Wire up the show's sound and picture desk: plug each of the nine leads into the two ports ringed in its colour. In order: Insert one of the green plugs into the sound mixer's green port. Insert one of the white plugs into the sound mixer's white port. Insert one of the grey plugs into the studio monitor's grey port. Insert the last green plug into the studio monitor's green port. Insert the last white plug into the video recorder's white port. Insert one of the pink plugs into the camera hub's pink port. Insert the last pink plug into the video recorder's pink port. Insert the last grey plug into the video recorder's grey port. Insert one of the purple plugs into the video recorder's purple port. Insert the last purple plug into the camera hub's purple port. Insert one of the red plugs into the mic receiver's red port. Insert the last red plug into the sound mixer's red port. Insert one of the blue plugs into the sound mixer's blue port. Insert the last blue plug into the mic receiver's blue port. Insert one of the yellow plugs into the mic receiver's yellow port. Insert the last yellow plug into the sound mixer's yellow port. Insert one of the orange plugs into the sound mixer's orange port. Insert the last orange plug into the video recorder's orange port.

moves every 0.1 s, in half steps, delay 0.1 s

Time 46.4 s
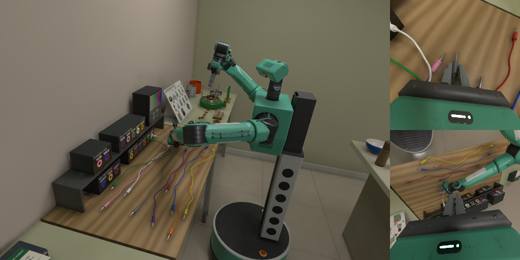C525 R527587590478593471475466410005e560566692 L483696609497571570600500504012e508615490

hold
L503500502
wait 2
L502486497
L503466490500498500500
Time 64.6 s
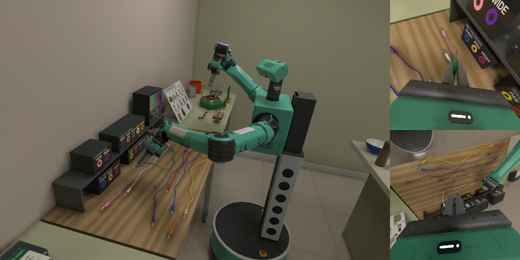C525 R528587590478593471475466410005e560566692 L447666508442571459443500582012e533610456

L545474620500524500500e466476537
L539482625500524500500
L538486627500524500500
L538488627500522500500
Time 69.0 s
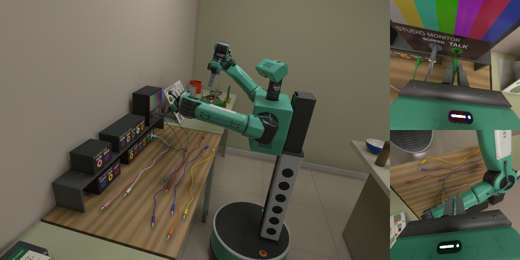C525 R527587590478593471475466410005e560566692 L457656642431570518525500597012e501602540

L500498500498500499500
hold
L503498500500500500500
L497498500
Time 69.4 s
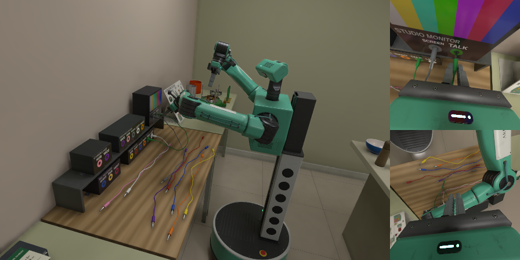C525 R528587590478593471475466410005e560566692 L456656642432571518525500597012e501602541

L490498503
L482498504
L477496505500500503500
L470496508502500504500
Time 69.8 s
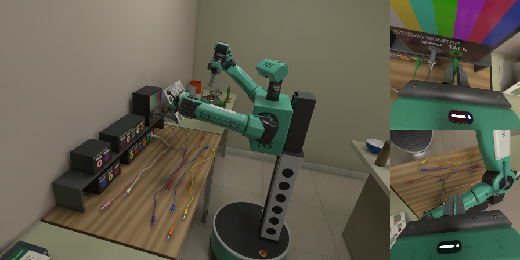C525 R528587590478593471475466410005e560566692 L454656642432571518525500597012e501602542

L466496510
L464496509
L473498508
hold
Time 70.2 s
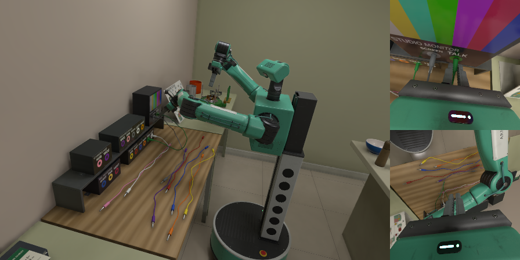C525 R528587590478593471475466410005e560566692 L451656643432572517525500597012e502603543

hold
L496498502
L508498499502500504500
L511498498
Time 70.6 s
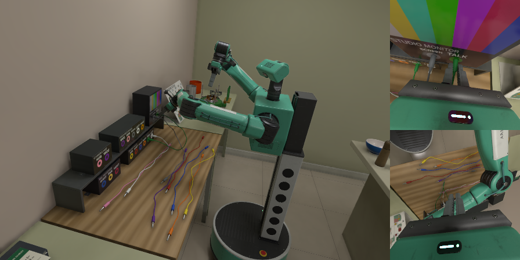C525 R527587590478593471474466410005e560566692 L451656643431571518525500597012e501603542

L510498500500500500500
hold
hold
L504496498500500500500
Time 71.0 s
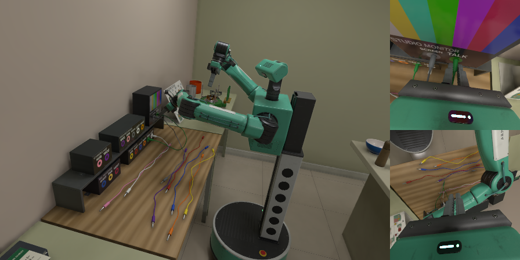C525 R527587590478593471475466410005e560566692 L451656643431570518525500597012e501603542

hold
hold
L506496499
L503498500
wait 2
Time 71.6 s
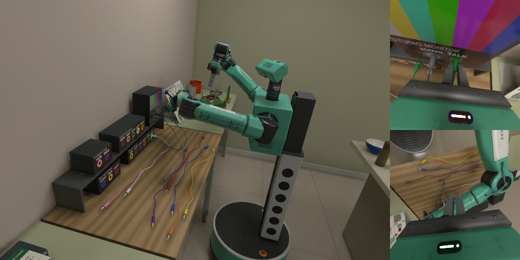C525 R528587590478593471475466410005e560566692 L451656643431570518525500597012e501603542

hold
L504498498500500500516
hold
hold
L501496498
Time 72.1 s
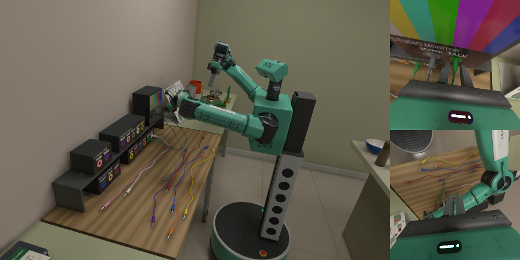C525 R528587590478593471475466410005e560566692 L451656643431570518525500597028e501603542

hold
L511494498
L529488494
L559482486
L591478476500498500500
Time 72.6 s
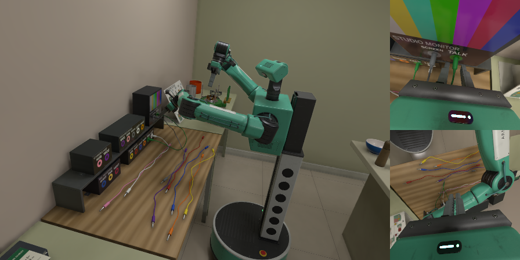C525 R527587590478593471475466410005e560566692 L455655642431570518525500597028e501601540

L598486454500490500500e504476473
L586498426498478499500
L551508397498470499500
L512510379500466500500
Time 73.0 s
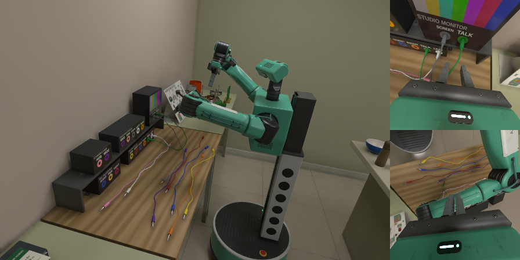C525 R528587590478593471475466410005e560566692 L473653631430570511516500599028e502598532

L485512369500464500500e502502421
L474512367500462497500e506502419
L472510367498462499500e509506418
L473510368498464499500e512510420
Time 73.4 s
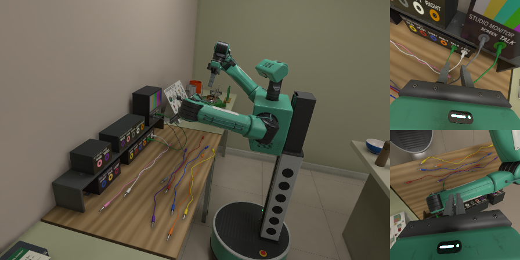C525 R527587590478593471475466410005e560566692 L469655604430571494490499600028e503598515

L474510371500464500500e515512420
L474510371500464500500e518514422
L476512371498464499500e520514426
L475510372498464499500e524514429
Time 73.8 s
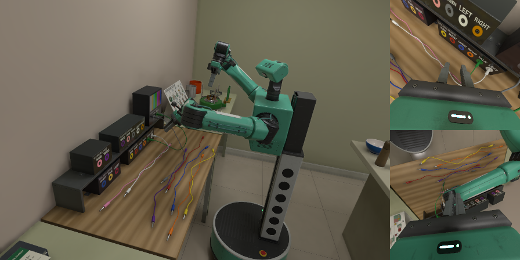C525 R527587590478593471475466410005e560566692 L464658577434571476465499594028e507600497

L475510372500462500500e526514432
L475510372499464502500
L477508373499464502500
L479510375500464500500
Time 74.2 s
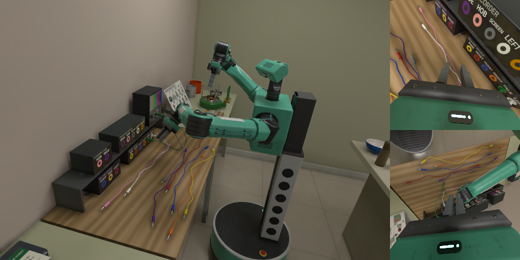C525 R527587590478593471475466410005e560566692 L458660550442571459442500582028e514604482

L479508375500464500500e532514444
L477508376500464500500e530508455
L476508378499464502500
L476512378497464500500
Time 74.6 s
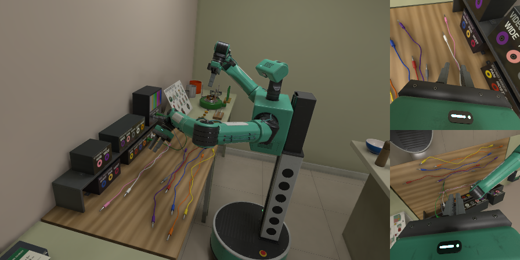C525 R527587590478593471475466410005e560566692 L453663523455571446423499564028e521606471

L472526384498464499500
L464542396500464500500
L456562420500466500500e484522516
L453580452500468500500
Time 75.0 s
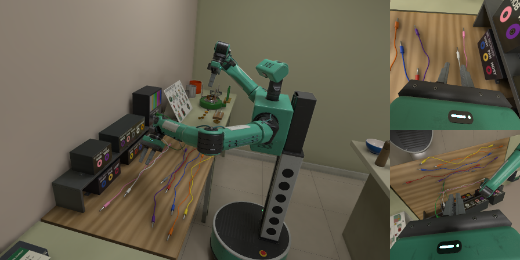C525 R527587590478593471475466410005e560566692 L446670499471571436409500541028e522611468

L456580479499476502500
L465568495499484502500
L477544501499492502500
L489522505
